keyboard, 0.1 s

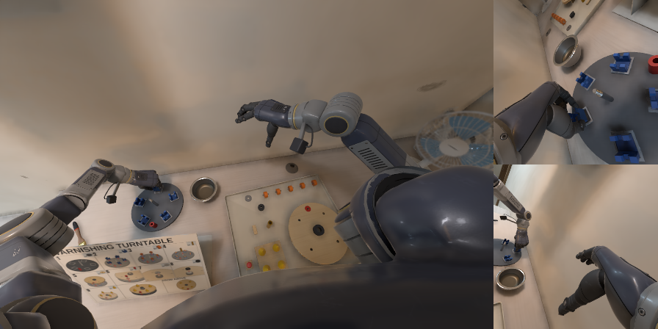R 22 366 354, -35 91 23, -77 -42 49, 96, tips 15 -12 123, 21 106 124, 4 106 125, -13 107 122, -28 104 102. L -439 730 335, -11 99 12, -98 -9 -19, 15, tips 15 -25 124, 15 -64 126, 7 -45 63, -10 -43 56, -22 -42 51. Base. Head -17 57. Camera 786, 0 84 54, 100 0 0

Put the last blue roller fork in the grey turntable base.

L> f2 x15
